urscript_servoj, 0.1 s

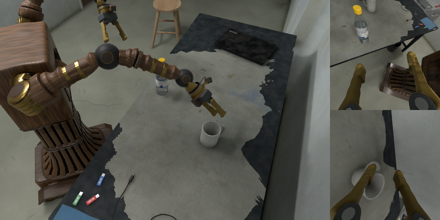R joints 112 -6 -34 54 -1 -23 163, 726 -438 143, 56 -52 -65, 13 -71 69, 44. L joints 151 35 34 117 1 -32 139, 417 68 249, 10 -73 -67, -81 -45 37, 100. Torso joints 212. Camera 306 -944 914, 22 59 -77, 94 -34 0
servoj([1.9619, -0.0971, -0.5893, 0.9425, -0.0250, -0.3962, 2.8448]) # right
rq_move(142) # right
servoj([2.6373, 0.6083, 0.5902, 2.0358, 0.0212, -0.5645, 2.4221]) # left
rq_move(0) # left
set_torso([0.212])

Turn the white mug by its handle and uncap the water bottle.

servoj([1.9206, -0.0887, -0.6079, 0.9034, -0.0217, -0.3962, 2.8688]) # right
rq_move(158) # right
servoj([2.6366, 0.6076, 0.5904, 2.0349, 0.0213, -0.5646, 2.4222]) # left
